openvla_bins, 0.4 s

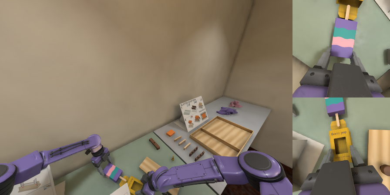R -32 502 546, -53 66 53, 39 -36 85, 55. L -261 457 637, 26 93 26, -41 36 -84, 64. Base. Camera 1587, 0 -92 -39

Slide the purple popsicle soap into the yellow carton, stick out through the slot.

128 128 128 128 128 128 148 139 132 122 128 127 126 156 128 128 128
